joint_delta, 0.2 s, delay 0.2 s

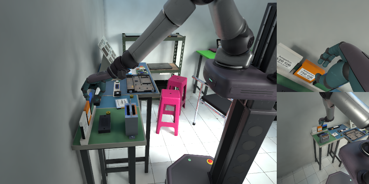R joints -45 60 -45 102 -30 -34 61, 653 139 145, 30 7 -95, 93 20 30, 22, tips 15 28 124, 24 65 125, 6 65 125, -10 40 66, -22 39 59. Torso joints 784. Base. Camera 390 733 502, 9 -88 -47, -99 -11 1

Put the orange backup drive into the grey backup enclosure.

R558523559410420574553499t500500500i500501500m500500500r500500500l500500500 B500500500
